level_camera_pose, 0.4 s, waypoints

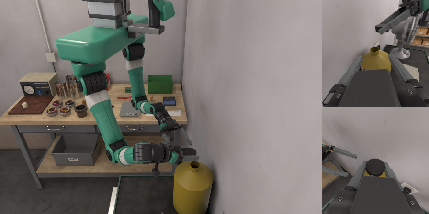R 124 646 662, 74 47 48, 55 0 -83, 51. L 99 703 766, 46 27 -84, -88 0 -48, 80. Base. Camera 1002, 0 54 84, 100 -1 0
R531662415574547548555500417051 L525676442546527416412500452080 B500500500

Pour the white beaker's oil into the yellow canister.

R523661413585547525528500404041 B500500501
